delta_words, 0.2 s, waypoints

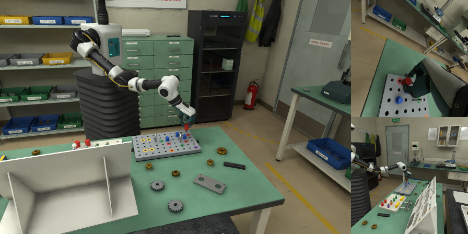R 74 542 991, -1 100 1, 100 1 -10, 9, tips 15 28 124, 16 60 125, 7 45 62, -10 42 56, -22 42 51. Base. Camera 624, 1 45 89, 100 -3 0

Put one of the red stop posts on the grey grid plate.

R right 10 down 16 away 4 tipright 1 close 9t502518495i503483494m500500500r500500500l501499500 B500500500
